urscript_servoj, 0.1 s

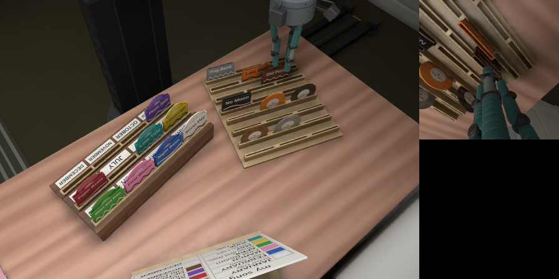R joints -18 -4 46 129 95 -4 36, 504 150 85, 10 -3 -99, -95 29 -11, 26. Torso joints 856. Base. Camera 922 -416 764, -43 33 -84, 61 79 0
servoj([-0.3217, -0.0669, 0.8024, 2.2496, 1.6658, -0.0732, 0.6229])
rq_move(203)
set_torso([0.856])
set_base([0.000, 0.000, 0.0000])

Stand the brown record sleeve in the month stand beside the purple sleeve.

servoj([-0.3395, -0.0390, 0.8022, 2.2473, 1.7095, -0.0746, 0.5713])
